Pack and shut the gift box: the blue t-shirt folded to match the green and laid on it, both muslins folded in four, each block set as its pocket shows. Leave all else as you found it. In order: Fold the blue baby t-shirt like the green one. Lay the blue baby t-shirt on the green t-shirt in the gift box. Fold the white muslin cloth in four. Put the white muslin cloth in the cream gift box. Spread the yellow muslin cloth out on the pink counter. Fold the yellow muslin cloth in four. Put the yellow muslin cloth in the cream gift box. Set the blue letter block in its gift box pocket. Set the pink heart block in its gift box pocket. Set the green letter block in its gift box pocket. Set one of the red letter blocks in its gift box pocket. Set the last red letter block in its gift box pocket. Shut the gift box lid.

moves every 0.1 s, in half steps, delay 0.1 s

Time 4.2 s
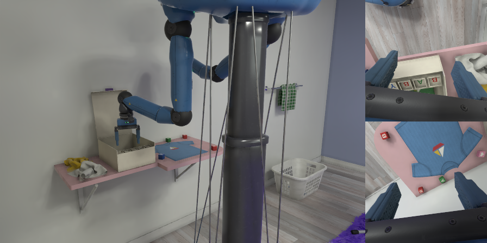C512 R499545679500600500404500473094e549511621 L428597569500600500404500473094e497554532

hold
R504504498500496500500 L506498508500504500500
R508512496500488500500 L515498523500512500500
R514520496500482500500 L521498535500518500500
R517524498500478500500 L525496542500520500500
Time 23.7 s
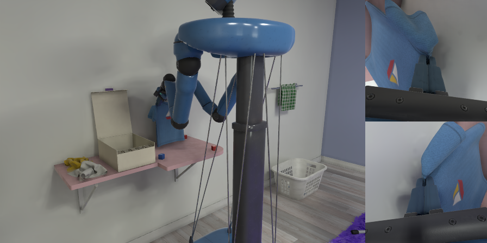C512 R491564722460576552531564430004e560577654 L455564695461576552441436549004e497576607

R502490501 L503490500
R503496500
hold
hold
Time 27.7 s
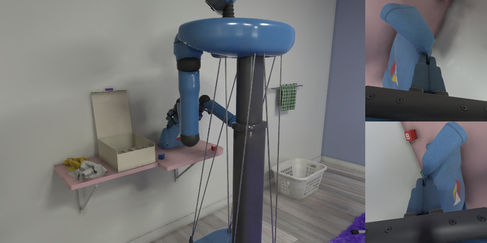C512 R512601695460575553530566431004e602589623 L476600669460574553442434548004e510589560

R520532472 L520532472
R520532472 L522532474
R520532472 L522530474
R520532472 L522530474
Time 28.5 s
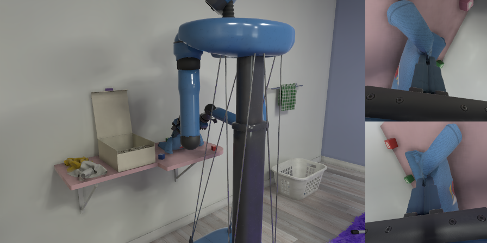C512 R520614684460575553530566431004e618586616 L484614657460574553442434548004e509587544

R520532472 L522530474
R520530472 L523530472
R520528472 L522528474
R520526472 L522528474
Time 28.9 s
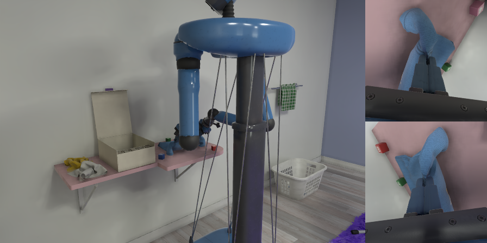C512 R524620679460574553530566431004e625583615 L488620652460574553442434548004e507586538

R520526472 L522526474
R519526474 L519524474
R517524476 L519524477
R517522476 L519522477
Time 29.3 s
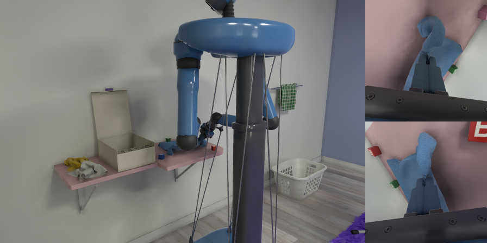C512 R528625674460574553530566431004e631581615 L492625647460574553442434548004e504584533

R516520474 L519520477
R515518476 L519520477
R516518477 L518518478
R516518477 L516516480
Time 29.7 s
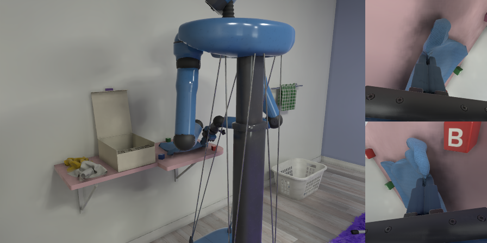C512 R531629670460574553530566431004e636579618 L496629642460574553442434548004e501583530

R515516479 L516516480
R511514480 L514514483
R508510484 L513510487
R507508488 L509506492
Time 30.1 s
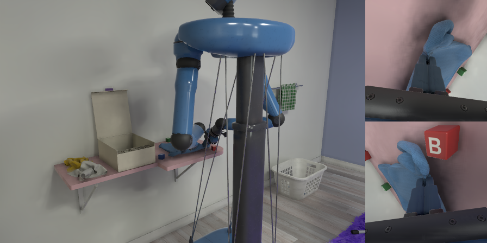C512 R534632666459574553530566431004e638578620 L498632639460574553442434548004e498582529

hold
R502502494
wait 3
L505502497
R501504493
L505504497
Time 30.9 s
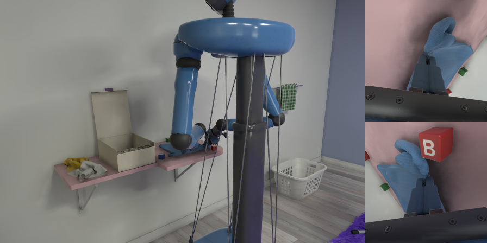C512 R534632666460575553530566431004e639578620 L499632639460574553442434548004e498582529

hold
hold
hold
R502502491 L505502494
R502502488 L506502489
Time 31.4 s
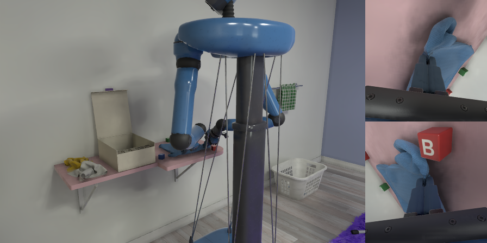C512 R534633665460575553530566431004e639578621 L499633639460574553442434548004e498582529

R503504484 L506502487
R504504483 L506504487
R504504483 L507504485
R503504484 L507504485
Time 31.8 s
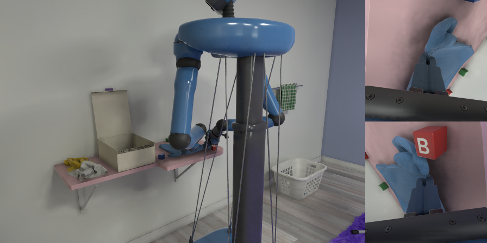C512 R535633663460574553530566431004e640578623 L499633636460574553442434548004e496581528

R503504484 L507502488
R504502485500500500510 L506502489500500500510
R505502488500500500506 L506502492500500500506
R503502490500500500516 L505502494500500500516
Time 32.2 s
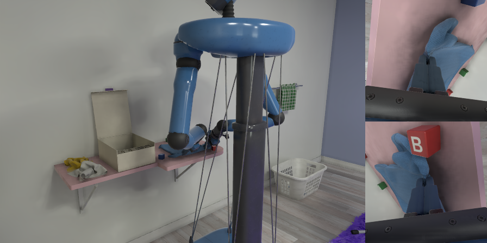C512 R535633661460574553530566431004e640577625 L500633635460575553442434548004e495581527

R502500491 L505500494
R502498491501500498523 L507498495499500502520
R504498493 L507498495
R504498493500500500512 L507498495500500500526
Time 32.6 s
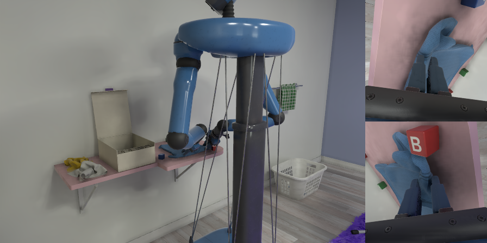C512 R535633661460575553531566431030e640577626 L500632634460575553442434548021e494581527

R504496493 L507496495
R503496490 L508496494
R505494488498500499500 L509494492498500499500
R506490487495500496500 L510490490495500496500
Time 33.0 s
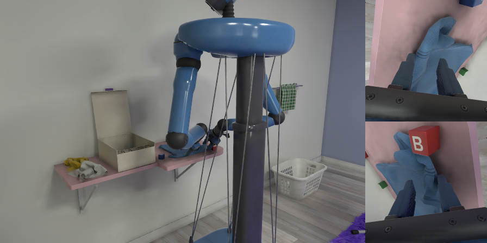C512 R536631660460575553531566431040e641577627 L501631633460575553442435548040e494580526

R509486486492500494500 L510484488492500494500
R510480485489500491500 L511480486488500493500
R510478482486500489500 L513478487486500491500
R508476484486500489500 L512476489486500489500
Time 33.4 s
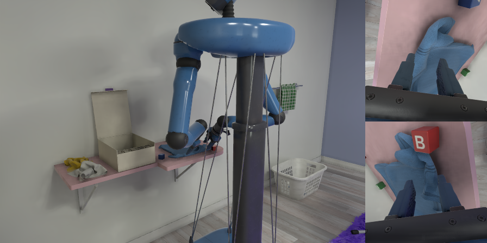C512 R537627658464580548534559427040e641577625 L502627631464580548439441553040e495581527

R507474488488500490500 L510474490488500490500
R503474490489500491500 L508474494488500493500
R501474493491502492500 L505474497489500494500
R500474497492502494500 L501472498492500494500
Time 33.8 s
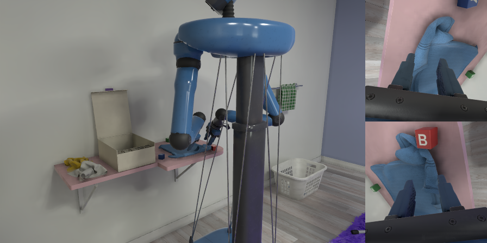C512 R538621657470587540538549422040e637579622 L503621630470587540435451558040e499582529

R498472499492500494500 L502470501492500494500
R499470502494500495500 L500468503492500494500
R496466502494500495500 L499468504493500496500
R496468502494500495500 L498468506494498498500
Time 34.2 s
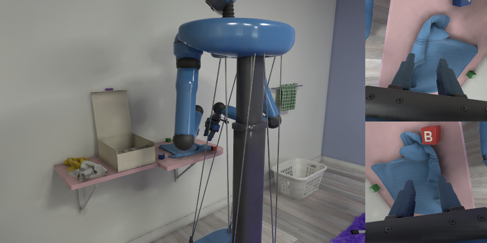C512 R538614658474590535540543419040e631582619 L502614631474590535433457560040e503584534

R495470503494500495500 L498470506495498496500
R495474503495500496500 L499474504495500496500
R497478503497502497500 L500478503495500496500
R499482502497502497500 L502484501
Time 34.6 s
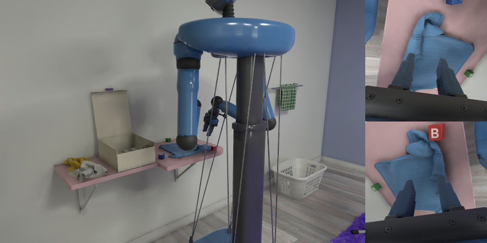C512 R537607660476592531541538417040e623584619 L501607633477592532431462562040e506586540

L502490501497500500500
R501500496 L501498498
hold
hold
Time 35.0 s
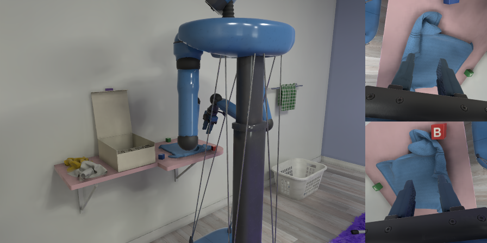C512 R536605660477593530541537417040e621585619 L501605633477593530431463562040e507587542

R503508503497498497500 L497510497497502497500
R505516509494496495497 L490516497495504496497
R507522516494496492500 L486520499492504494500
R509524518494494492500 L481524498489504494500
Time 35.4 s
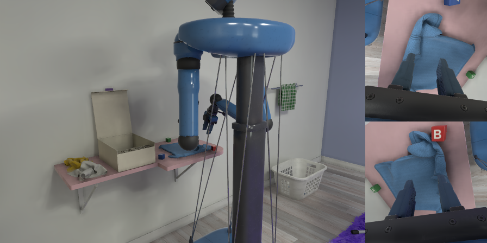C512 R537607662479594527543533416040e619586617 L499607633480594528432466565038e508587542

R509528520491494492500 L478528498489506494500
R512530523489494491500 L477530497488506493500
R513530526489494488500 L475530495488506493500
R513530526489494488500 L474530497488508493500
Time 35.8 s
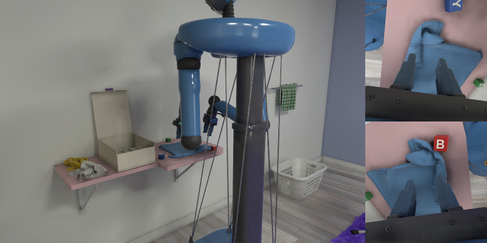C512 R539613667485597518549524416037e613587616 L493613633487597520433476570037e511588546

R511530527490492490500 L473532498486508491497
R513532526490492490497 L473532498486506491500
R513530526490494490500 L474530497487506494500
R511528524489494491500 L477528497488506495500
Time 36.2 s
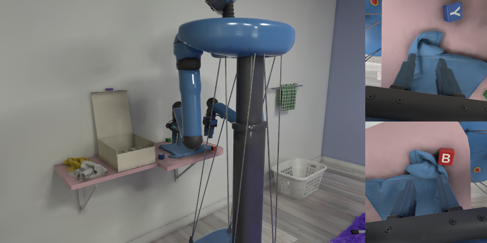C512 R542620674492599510555512418037e606588618 L487619633494599510436488576034e512588552

R511526522489494491496 L478526498489506494500
R509524518492496491500 L481522498489506494500
R509520515494496492500 L484518497491504495500
R505514512495496496500 L488516498494502498497
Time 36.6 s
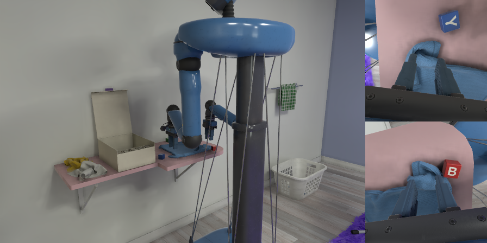C512 R543625679498600502559502419033e601589621 L482625633499600502439498579034e511589557

R503508505498498499500 L494510498497502497497
R503504500 L500504497500502500497
hold
hold
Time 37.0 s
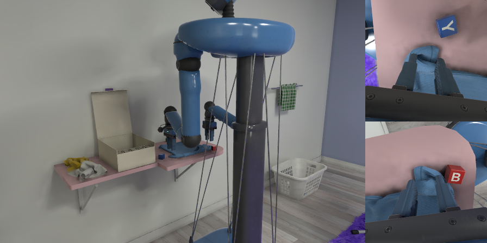C512 R544626680500600500560500420033e600589622 L481626633500600500440500580031e511589558

hold
hold
hold
hold
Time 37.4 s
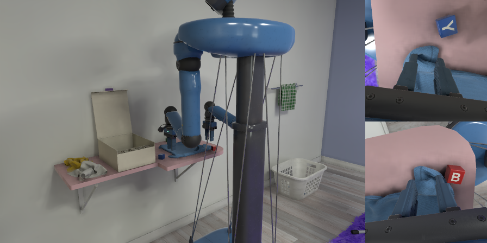C512 R544626680500600500560500420033e600589622 L481626633500600500440500580031e511589558

R501502498 L501502498
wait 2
R501508498 L501508498
R501516498 L501516498
R503522497 L500522497
R503524497 L501524496
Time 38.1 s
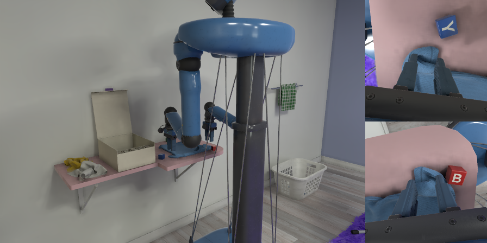C512 R544628680500600500560500420033e601589621 L480628633500600500440500580031e511589557

R503526497 L501526496
R503526497 L501526498
R503526497 L501524498
R501522498 L503522497
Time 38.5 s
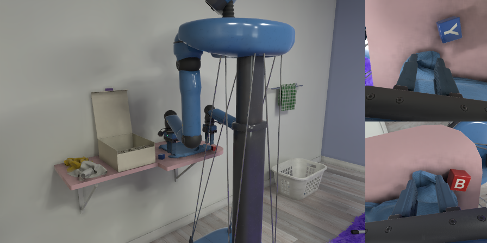C512 R544634680500600500560500420033e601589620 L480634632500600500440500580031e512589556

R501520498 L501520498
R501516498500500500497 L501516498
R503516497500500500496 L501514498
R503514497500500500508 L503516497
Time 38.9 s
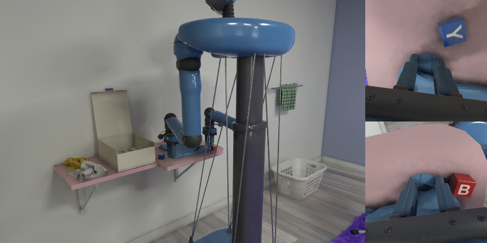C512 R544637680500600500560500420033e602589620 L480637632500600500440500580031e512589556

R500512497 L501512498
R500508497 L501508498
R501506498
hold
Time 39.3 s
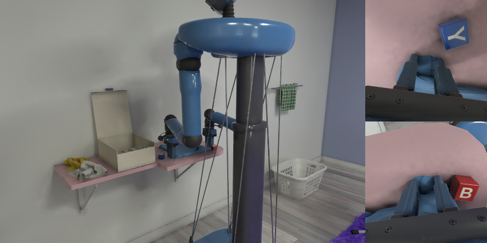C512 R544639680500600500560500420031e602589620 L480639632500600500440500580031e512589555

hold
R501506498500500500496 L501504498500500500496
hold
hold
hold
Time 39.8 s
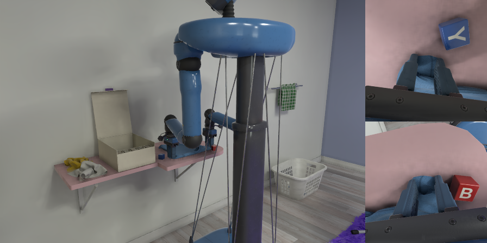C512 R544639680499600500560501420027e602589620 L480639632500600501440500580027e512589555

R503506497500500497500
hold
hold
R503506497500500500495 L501504498500500500495
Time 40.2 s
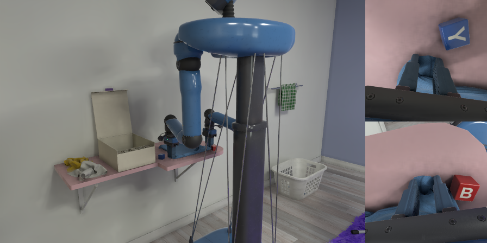C512 R544639680500600501560501420027e602589620 L480639632500600500440500580027e512589555

hold
R503506497498500499500
R503506497498500499495 L501504498500500500496
hold
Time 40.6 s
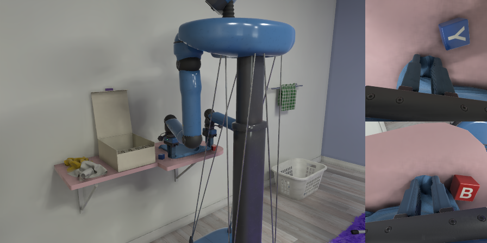C512 R544639680499600500560501420018e602589620 L480639632500600500440500580018e512589555

R503506497498500499495 L501504498499500502495
hold
hold
R503506497501500498496 L501504498500500500496
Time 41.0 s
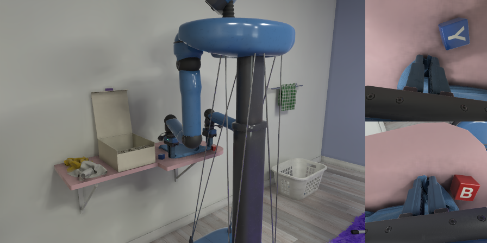C512 R544639680500600500560500420013e602589620 L480639632500600500440500580013e512589556

hold
hold
hold
R503506497498500499497 L501504498500500500497
hold
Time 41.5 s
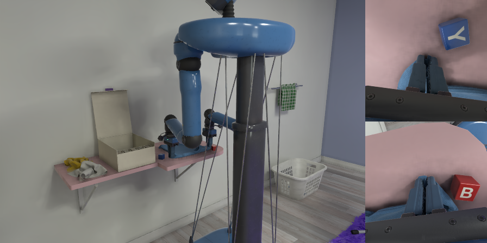C512 R544639680500600501560501420004e602589620 L480639632500600500440500580005e512589556

R504506498498500499504 L501506498500500500503
hold
R503506497500500500497 L501504498500500500497
L501504498500500500497
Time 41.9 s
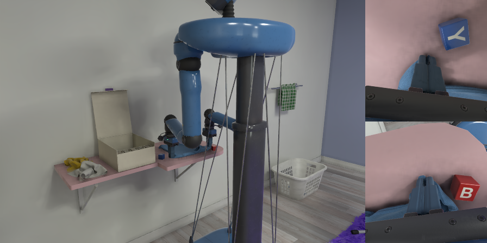C512 R544639680500600500560500420004e602589620 L480639632500600500440500580005e512589556

hold
R503506497498500499497
hold
hold
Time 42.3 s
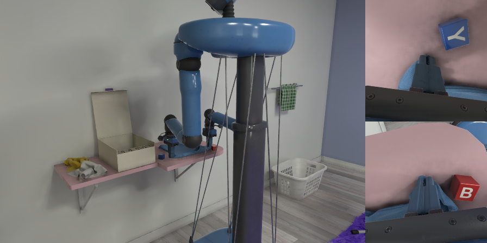C512 R544639680500600500560500420003e602589620 L480639632500600500440500580003e512589556

hold
R503506497501500498504 L501506498500500500504
hold
hold
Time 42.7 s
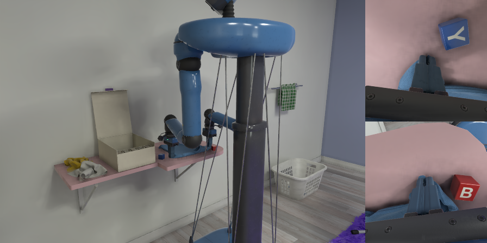C512 R544639680500600501560501420003e602589620 L480639632500600500440500580003e512589556

hold
hold
R504500498498504499500 L503500497500494500500
R504496498498510499500 L503494497500490500500
R504490498500514500500 L503490497500488500500
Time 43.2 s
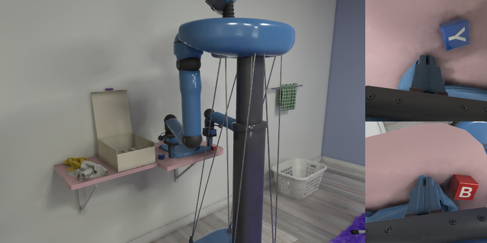C512 R544638680500600500557500418003e602589620 L480638632500600500437500578003e512589555

R503486497502514501500 L501486496500484500500
R503484497500516500500 L501484496500482500500
R504486498500518500500 L501486496500482500500
R503488500500522500500 L501488496500480500500
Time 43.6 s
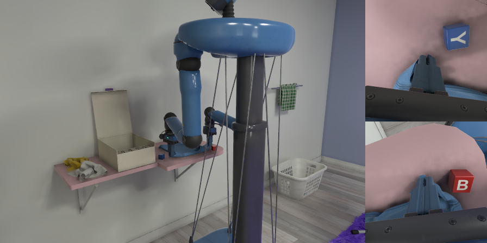C512 R545635680500600500547500412003e602589620 L480635632500600500428500569003e512589556

R504490498500524500500 L502488494502478501500
R506488499500526503500 L502490494502474501500
R507488498502528504500 L501490493503470500500
R507490498502532504500 L501490493504468501500
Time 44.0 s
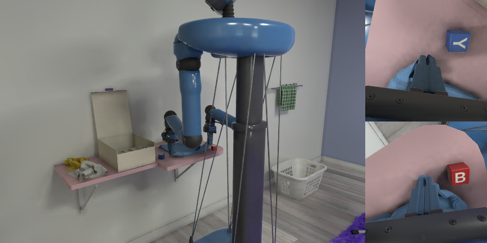C512 R545632680499600501528501404003e602589620 L480632631500600502415499553003e512589554

R507490498503534505500 L501490493506466502500
R507490498503536505500 L501490493506464502500
R507490498503536505500 L501490493506464502500
R507492498503536505500 L501490493506464502500
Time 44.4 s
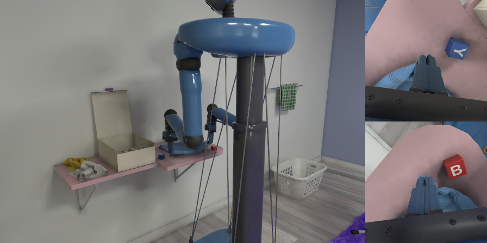C512 R547629680495600504502504400003e604588617 L480629630497600506404496529003e514588552

R508492496503536505500 L502492494507464501500
R508492496503536505500 L502492494507466501500
R507492498503534505500 L501492493506468502500
R506494499503530505500 L501494493504470501500
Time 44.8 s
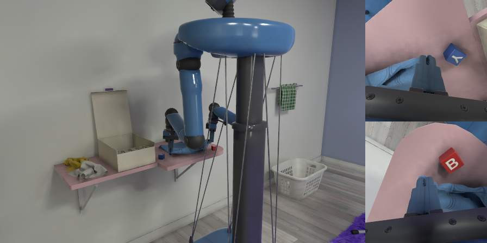C512 R548627680493599508475506403003e606588615 L480627629494599509400494503003e515588548

R505494497502526504500 L502496494504472501500
R505496497503522503500 L502496494504478501500
R504498498503516503500 L502496494504484501500
R504498498502510501500 L501498496502490501500
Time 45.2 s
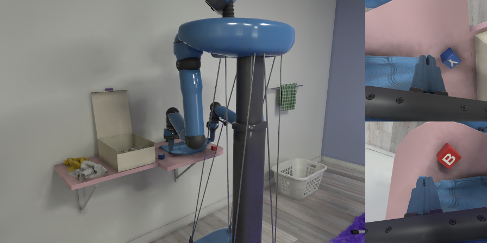C512 R549626680492599511459507409003e608587613 L480626628492599511401494486003e516588546

hold
R501502498
hold
hold
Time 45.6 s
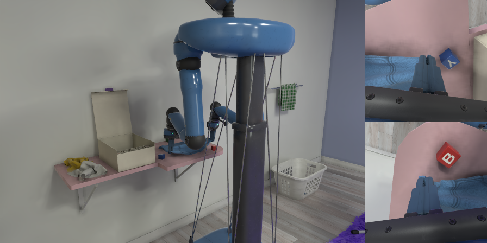C512 R549626680492599511457507410003e608587613 L479626628491599511402493484003e516588546

hold
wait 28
R500506500498500499500 L500504500498498499500
R499510502497500497500 L499508502497498497500
R497512503495500496500 L499510504495500496500
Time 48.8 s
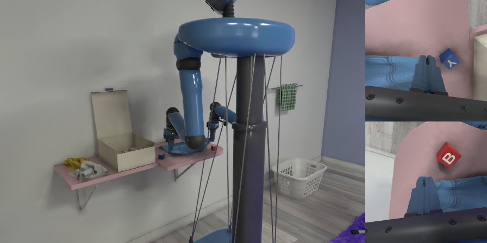C512 R548626681493599510458506410003e607588614 L479626628492599510402494484003e515588548

R497514503495500496500 L498512506495500496500
R498514506493500496500 L498512506494500495500
R498514506493500496500 L496512505494500495500
R496516505494502495500 L498512506494500495500
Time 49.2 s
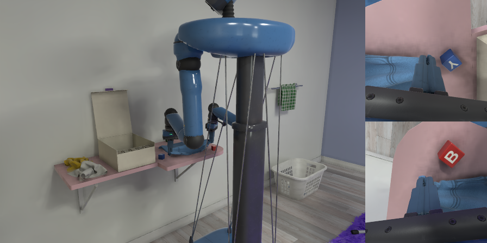C512 R547629682496600505458503409003e603588618 L478628630496600505401497484003e514588552

R496516505494502495500 L498512506494500495500
R496512505495500496500 L496510505495500496500
R497510503497500497500 L497510503495500496500
R499510502497500497500 L499508502
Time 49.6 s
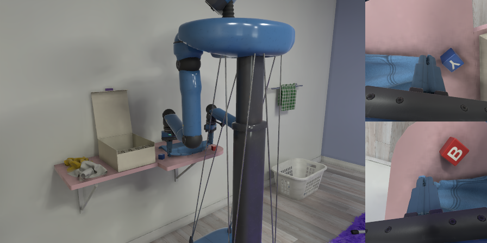C512 R546632684499600501458501409003e601589621 L477631631500600501401500484003e512589556

R502506501497500497510 L500504500498500499510
R501504498498500499506 L501504498498500499506
R501502498
hold
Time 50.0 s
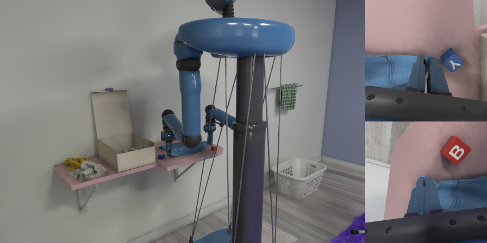C512 R546633684500600500458500409006e600589622 L477631632500600500401500484009e511589557

hold
hold
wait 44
R503502497500500500509 L503500497502500501508
hold
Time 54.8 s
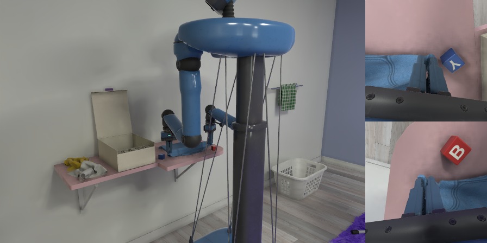C512 R546633684500600500458500409008e600589622 L477631632500600500401500484009e512589557

hold
L503502500
hold
L501502498
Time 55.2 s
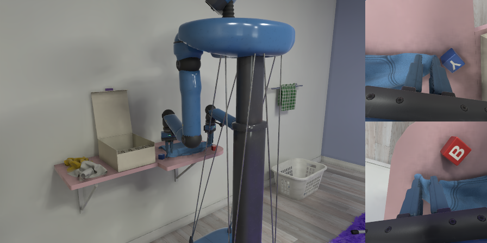C512 R546633684500600500458500409017e600589622 L477631632500600501401500484017e512589557

R501502498502500501509 L501502498500500500509
hold
R501500498500500500500
R500498497 L501500498
